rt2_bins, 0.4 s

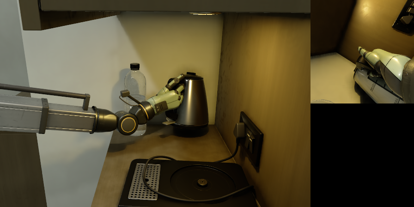R 412 -728 189, 89 -37 27, -43 -89 18, 0, tips 64 96 79, 22 48 83, 5 31 65, -12 41 67. Camera -517 -638 441, 94 -2 -33, -2 -100 1

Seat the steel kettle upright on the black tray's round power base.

0 114 131 131 125 123 123 255 128 128 128 128 127 128 128 127 126 128 128 126
